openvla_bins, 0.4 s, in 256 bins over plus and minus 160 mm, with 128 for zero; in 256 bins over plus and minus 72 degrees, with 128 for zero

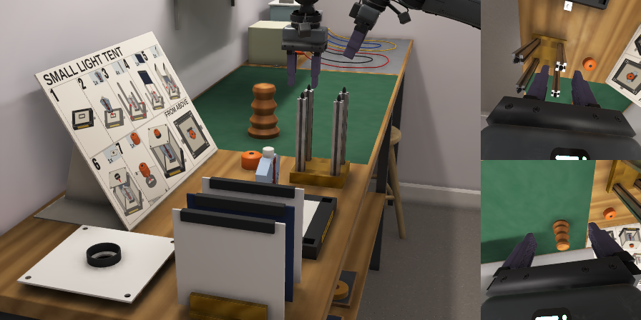R 295 -292 1671, -35 83 43, -30 34 -89, 94. L 143 -181 1445, 0 93 37, -95 -11 28, 43. Base. Camera 606, -1 -93 -36

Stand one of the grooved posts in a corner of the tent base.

128 128 128 128 128 128 255 128 165 142 127 129 127 115 128 128 128
